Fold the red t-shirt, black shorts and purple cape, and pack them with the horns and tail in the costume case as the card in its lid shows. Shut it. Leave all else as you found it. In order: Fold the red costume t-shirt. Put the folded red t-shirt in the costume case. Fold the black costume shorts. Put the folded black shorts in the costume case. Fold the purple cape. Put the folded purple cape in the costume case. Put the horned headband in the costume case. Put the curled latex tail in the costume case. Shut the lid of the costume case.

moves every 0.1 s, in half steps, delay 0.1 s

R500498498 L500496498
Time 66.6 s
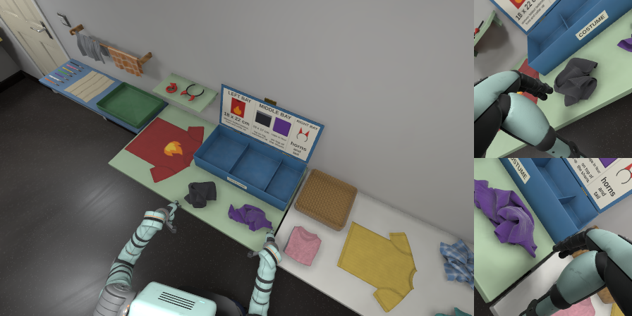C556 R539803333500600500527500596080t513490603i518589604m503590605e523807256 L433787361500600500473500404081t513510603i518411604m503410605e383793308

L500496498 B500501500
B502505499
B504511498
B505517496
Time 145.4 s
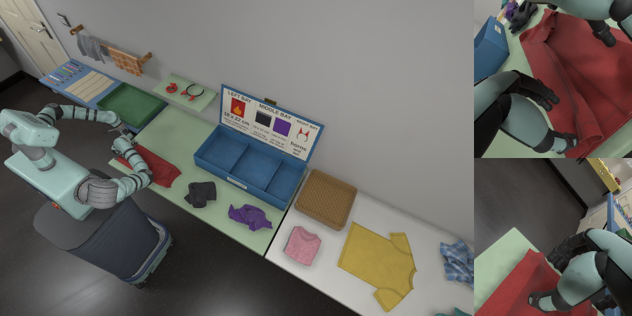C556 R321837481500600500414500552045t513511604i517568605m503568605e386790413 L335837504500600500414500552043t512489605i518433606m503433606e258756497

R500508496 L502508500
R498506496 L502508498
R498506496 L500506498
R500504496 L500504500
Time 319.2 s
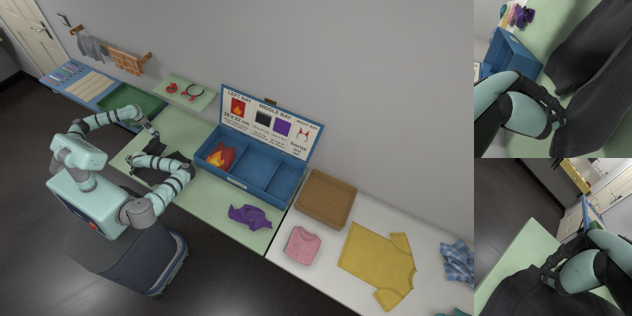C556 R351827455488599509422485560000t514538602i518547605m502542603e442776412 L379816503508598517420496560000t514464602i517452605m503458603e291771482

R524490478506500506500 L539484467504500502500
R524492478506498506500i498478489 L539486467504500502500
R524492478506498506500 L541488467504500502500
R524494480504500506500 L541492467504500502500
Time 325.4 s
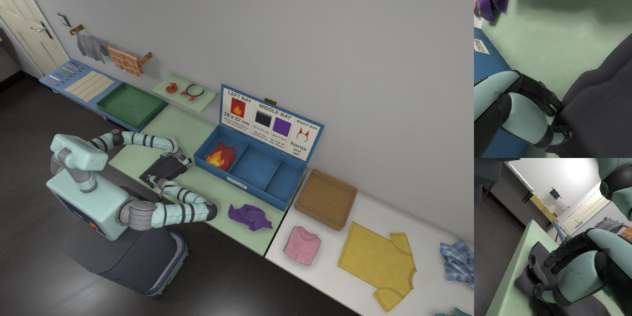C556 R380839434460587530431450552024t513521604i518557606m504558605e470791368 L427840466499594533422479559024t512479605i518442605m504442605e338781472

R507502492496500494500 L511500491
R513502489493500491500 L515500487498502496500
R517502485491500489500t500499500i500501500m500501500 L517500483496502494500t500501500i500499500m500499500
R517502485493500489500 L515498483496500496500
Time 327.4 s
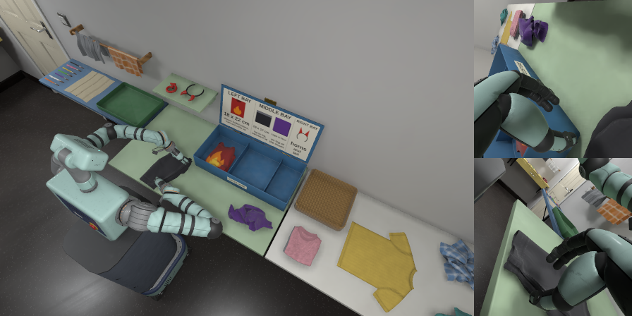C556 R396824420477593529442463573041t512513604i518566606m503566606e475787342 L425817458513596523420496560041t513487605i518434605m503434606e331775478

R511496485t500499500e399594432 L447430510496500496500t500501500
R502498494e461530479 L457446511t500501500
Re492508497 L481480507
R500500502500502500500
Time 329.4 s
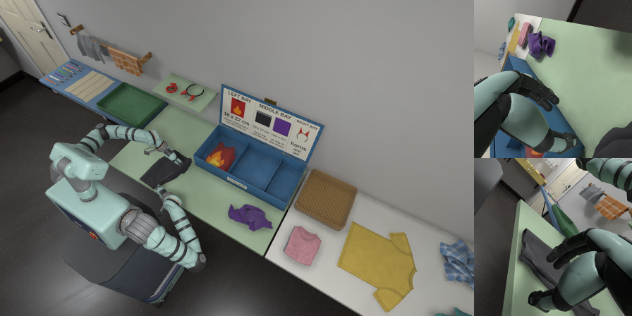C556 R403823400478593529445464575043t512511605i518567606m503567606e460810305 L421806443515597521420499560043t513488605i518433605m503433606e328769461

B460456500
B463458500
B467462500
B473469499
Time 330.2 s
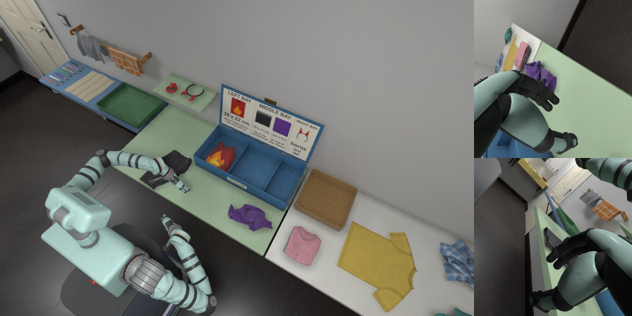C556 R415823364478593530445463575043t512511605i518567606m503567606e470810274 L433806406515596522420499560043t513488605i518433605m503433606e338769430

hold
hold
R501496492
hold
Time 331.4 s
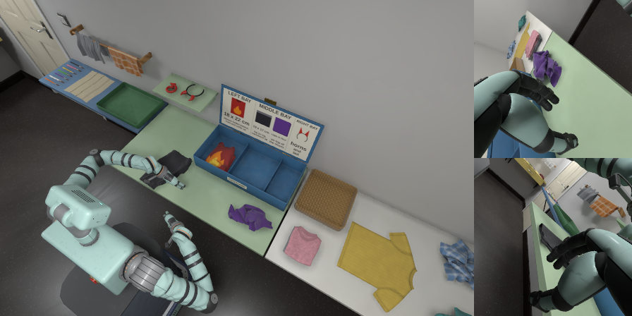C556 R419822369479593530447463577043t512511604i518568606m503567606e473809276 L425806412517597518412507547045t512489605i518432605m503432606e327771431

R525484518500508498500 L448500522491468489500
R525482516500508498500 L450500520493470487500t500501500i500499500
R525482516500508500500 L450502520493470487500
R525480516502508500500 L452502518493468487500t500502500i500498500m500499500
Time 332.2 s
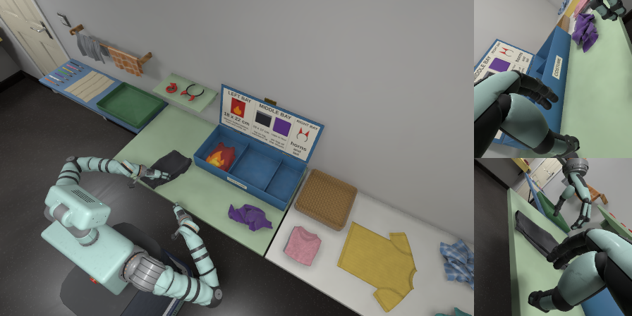C556 R431815377482593533457463582043t512511604i518568606m503567606e478804281 L404807421528594518404529498050t512492605i518429605m503429605e297779424

R527476514500510500500e509492511 L457506513499470486500i500499500
R527476512500510498500 L459508513499468486500t500502500i500499500m500499500
R525474510500510498500 L459512511499468486500i500499500
R525470510502510500500 L461516509501468486500i500498500m500498500
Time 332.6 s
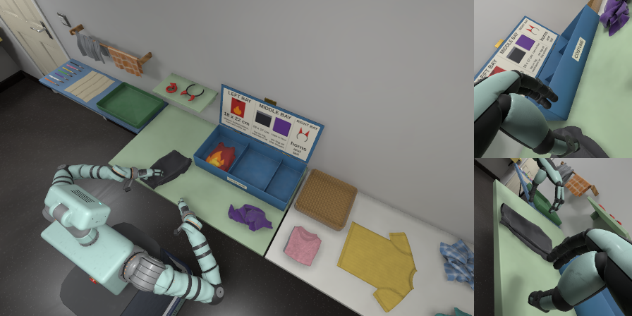C556 R437811380485593534463463585043t512511604i518568606m503567606e480803283 L394809425534591523411539475052t512493605i518428605m503428605e286786416

R525468510502510500500 L461524507501468486500m500499500
R525468510500510500500 L461530507503468486500t500501500m500499500
R527466508500512500500 L461536507505468486500m500499500
R527462508500512500500 L464542505505468486500t500502500i500499500
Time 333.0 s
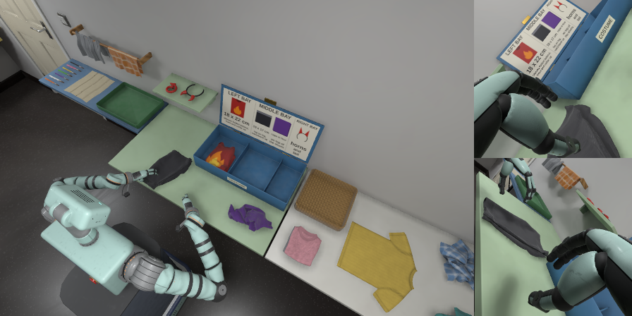C556 R443804383488593535470463588043t512511604i518568606m503567606e483799285 L386814427537587532424548455055t512494605i518427605m503427605e279797402

R528460506500512500500 L464546503505468486500m500499500
R528460506500512498500 L466548501507468486500i500499500m500499500
R526458506500512500500e515480515 L466552501507468486500i500499500m500499500
R526458506502512500500 L468552502509470487500t500501500i500499500m500499500
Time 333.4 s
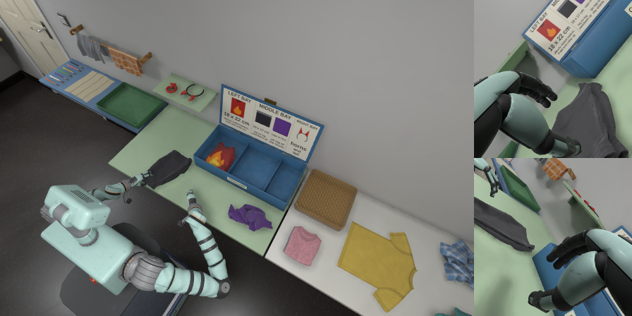C556 R449796385491593536478463590043t512511604i518568606m503567606e487793288 L378825429537582544443557441057t512496605i518426605m503426605e276811381

R520466503502510500500 L474542500509476491500
R514474501500508500500 L482530497504482494500
R508484501 L490514497
L496502500502498500500
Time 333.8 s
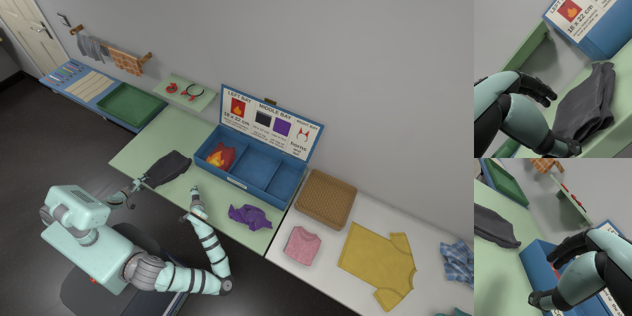C556 R454789386494593537486463592043t512511604i518568606m503567606e490789290 L372835429533577554460564434059t512496605i518425605m503425605e280819361

hold
hold
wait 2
L500496500
R500498498 L502496500
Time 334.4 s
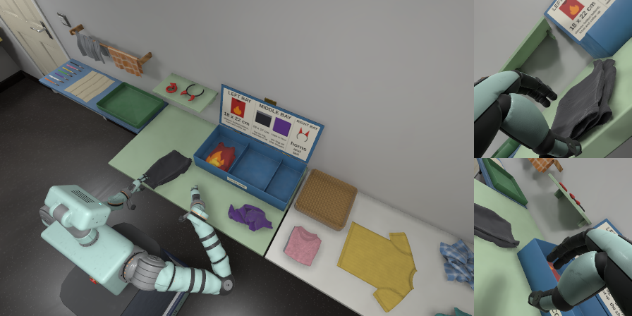C556 R454788386494593537486463592043t512511604i518568606m503567606e490789290 L372835430533577555460564435059t512496605i518425605m503425605e280819361

hold
hold
hold
L498502498
L498510500
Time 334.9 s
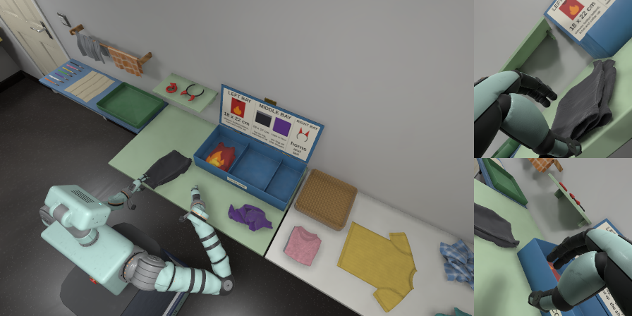C556 R455789386494593537486463592043t512511604i518568606m503567606e490789290 L372835430533577555460564435059t512496605i518425605m503425605e280819361

L500518500
L500522500
L500524500
L500524502e506504496
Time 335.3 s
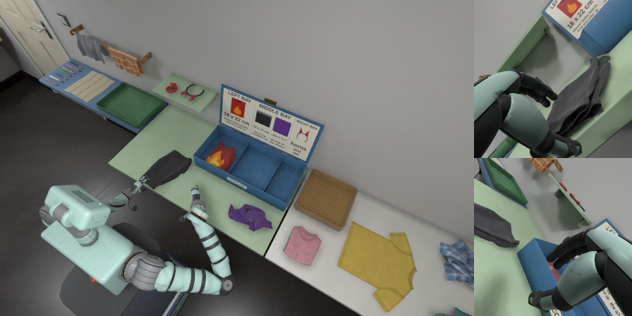C556 R455789386494593537486463592043t512511604i518568606m503567606e490789290 L373840430533577555460564435059t512496605i518425605m503425605e281820359

L500524502e506504496
L500522500500500498500e508504495
L500518500e506504494
L500514500e506504496
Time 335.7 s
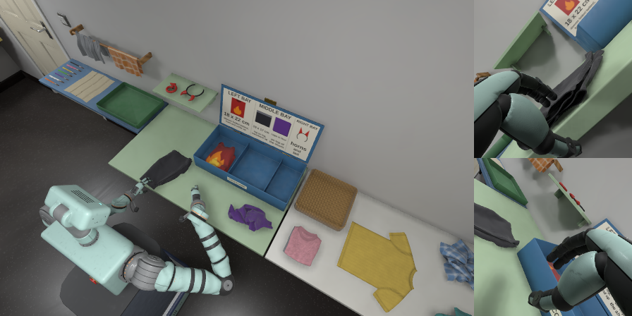C556 R455789386494593537486463592043t512511604i518568606m503567606e490789290 L373846431534576555461565435059t512496605i518425605m503425605e283821358

Le504502498
hold
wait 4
L498500498
hold
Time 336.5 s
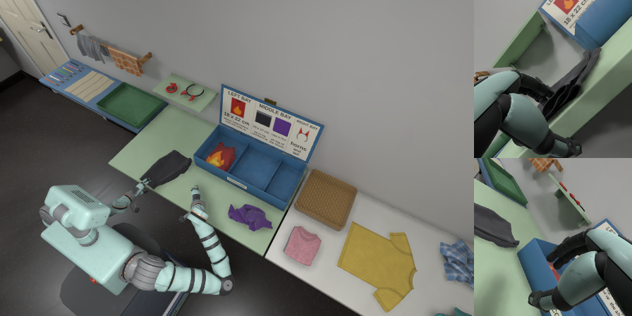C556 R455789386494593537486463592043t512511604i518568606m503567606e490789290 L373847431534576555461565435059t512496605i518425605m503425605e283821358

hold
L498500500
hold
hold
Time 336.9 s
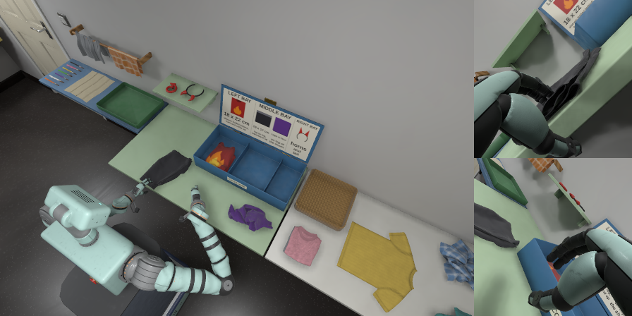C556 R455789386494593537486463592043t512511604i518568606m503567606e490789290 L373847431534576555461565435059t512496605i518425605m503425605e283821357

hold
L498498498
L496498494
L495498492
L493498487
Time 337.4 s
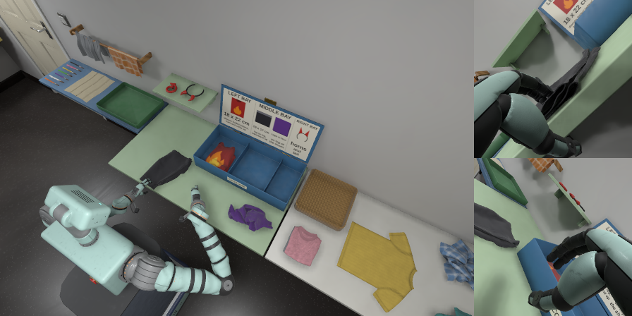C556 R455789386494593537486463592043t512511604i518568606m503567606e490789290 L372848430534576555461565435059t512496605i518425605m503425605e283821357

L491496487
L491498485
L491498485
L491498487
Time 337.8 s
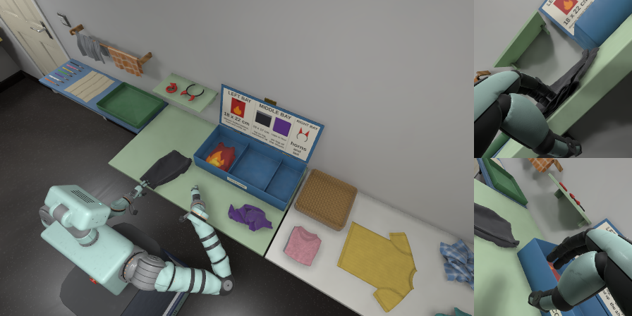C556 R455789386494593537486463592043t512511604i518568606m503567606e490789290 L371847427534576555461565435059t512496605i518425605m503425605e281820353

L491498487
L493498489
L496498494500498502500
hold
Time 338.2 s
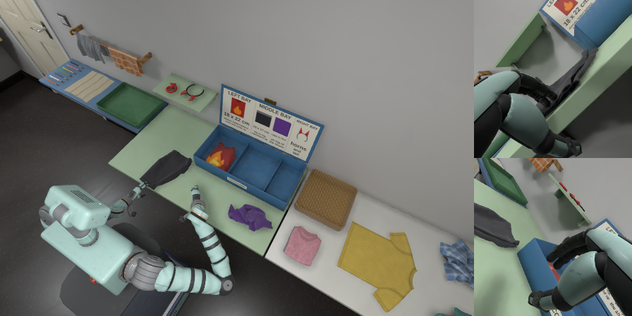C556 R455789386494593537486463592043t512511604i518568606m503567606e490789290 L369848425533576555461564434059t512496605i518425605m503425605e281820351

L498496500500500500500
hold
L498498498
hold
L500494500
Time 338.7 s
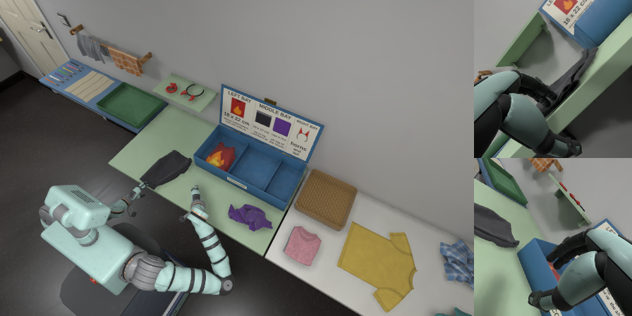C556 R455789386494593537486463592043t512511604i518568606m503567606e490789290 L369847425533577555461564434059t512496605i518425605m503425605e281820351

L502486502
L506482506
L507482511500502498500
L509488517
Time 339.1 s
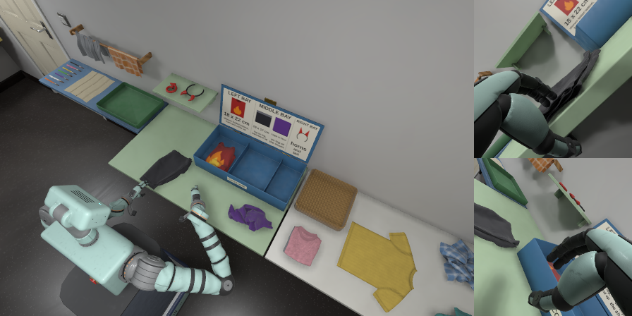C556 R455789386494593537486463592043t512511604i518568606m503567606e490789290 L370845426533577555461564434059t512496605i518425605m503425605e281820352

L512494523
L512500521
L507506513
L504512506
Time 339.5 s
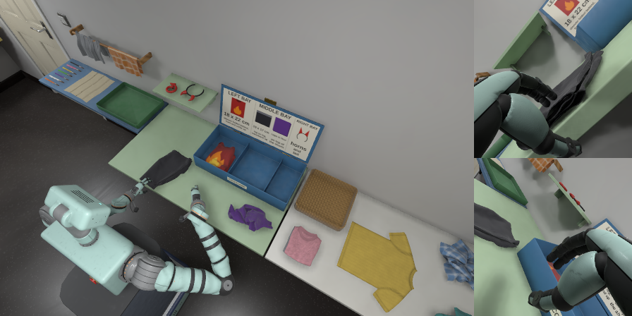C556 R455789386494593537486463592043t512511604i518568606m503567606e490789290 L373845431534576555460564435059t512496605i518425605m503425605e283821357

L500516502
L498512500
L498504498
hold
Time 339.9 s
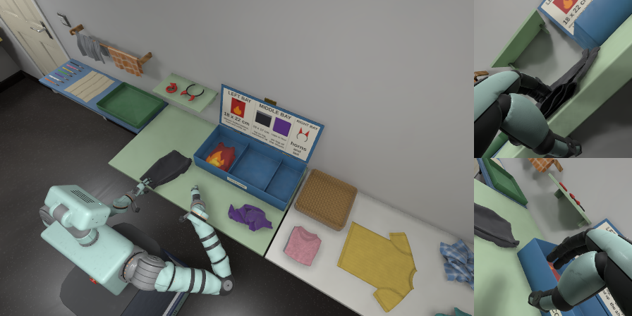C556 R455789386494593537486463592043t512511604i518568606m503567606e490789289 L373848431534576555460565435059t512496605i518425605m503425605e284822357

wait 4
L498500500
hold
hold
hold
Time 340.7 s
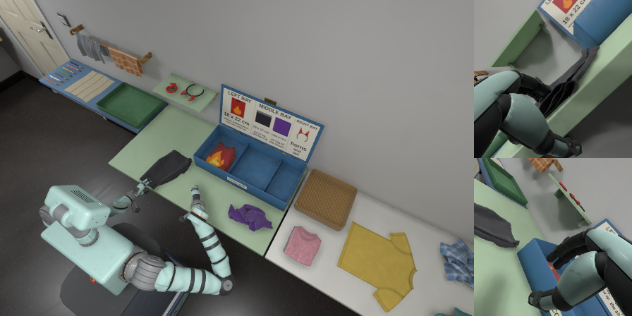C556 R455789386494593537486463592043t512511604i518568606m503567606e490789290 L373848431534576555460565435059t512496605i518424605m503424605e284822357

hold
L498502500
Lm501500500
hold
L500502500
R498498500
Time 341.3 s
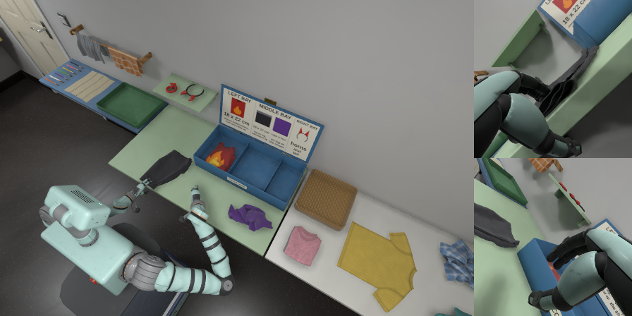C556 R455789386494593537486463592043t512511604i518568606m503567606e490789290 L373849431534576555460565435060t512497605i518424605m504424605e285822356

hold
Lm500502500
hold
Li499502501
L498500498m499502500
L496500496i499503500
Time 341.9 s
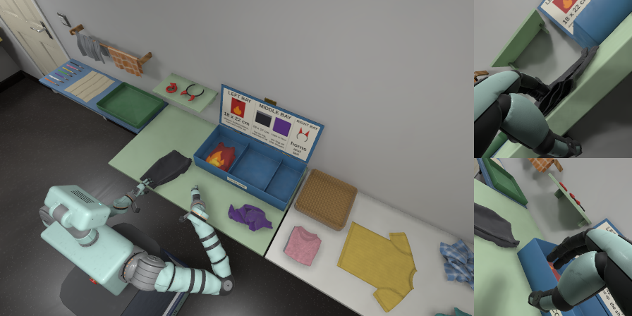C556 R455789386494593537486463592043t512511604i518568606m503567606e490789290 L373849431534576555461565435061t512497605i518423606m504423605e285822356

L496500494m499503500
L493500489
L491500485i500504500m500504500
L491500485
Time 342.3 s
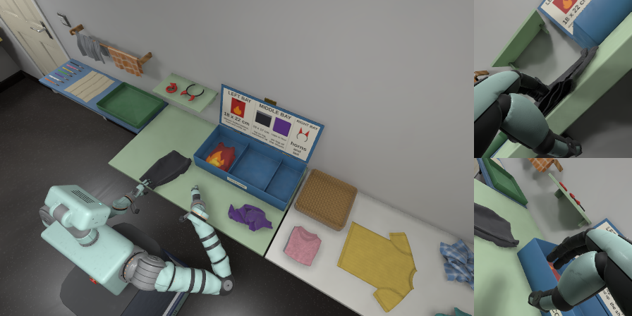C556 R455789386494593537486463592043t512511604i518568606m503567606e490789290 L372849429534576555461565435061t512497605i517423605m503423605e284822354

L489500485498498502500m501504500
L489498485
L491500485m501504500
L493502487i501504501
